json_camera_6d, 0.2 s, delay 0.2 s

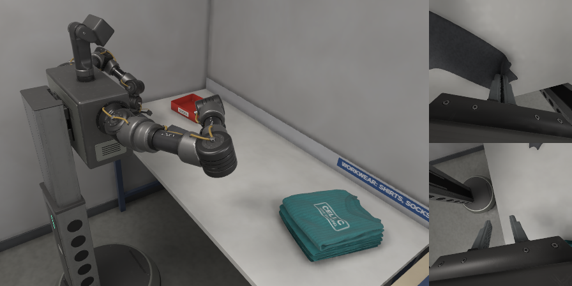R -56 63 1345, -25 64 73, 81 -27 52, 39. L -446 -45 1957, -6 84 53, 7 54 -84, 4. Base. Camera 1046, 6 -84 -53
{"right": {"position": [-0.056, 0.063, 1.345], "rotation": [-0.529, -0.721, 0.448, 0.810, -0.273, 0.518], "gripper": 0.039}, "left": {"position": [-0.446, -0.045, 1.957], "rotation": [0.996, 0.013, 0.085, 0.065, 0.537, -0.841], "gripper": 0.004}, "base": [0.000, 0.000, 0.000]}

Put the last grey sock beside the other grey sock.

{"right": {"position": [-0.055, 0.063, 1.345], "rotation": [-0.529, -0.720, 0.448, 0.810, -0.272, 0.519], "gripper": 0.039}, "left": {"position": [-0.446, -0.057, 1.957], "rotation": [0.996, 0.014, 0.085, 0.064, 0.537, -0.841], "gripper": 0.000}, "base": [0.000, 0.000, 0.000]}
